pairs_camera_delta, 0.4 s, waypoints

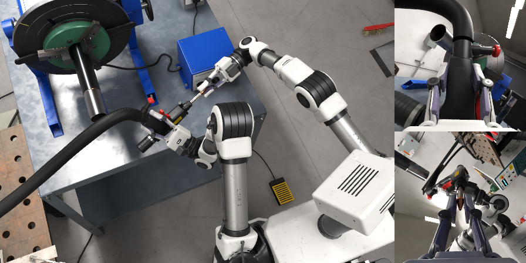R 24 -140 1314, -73 67 -12, 56 70 44, 13. L -149 -34 1212, -82 -52 -22, 56 -80 -21, 40. Camera 1386, 1 -40 -92

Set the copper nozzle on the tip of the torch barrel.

R: position x=+1 y=+0 z=+0 rotation rx=+0.0 ry=+0.1 rz=+0.0 grip=+14 | L: position x=+0 y=-1 z=-2 rotation rx=-0.2 ry=-0.6 rz=+0.4 grip=-39
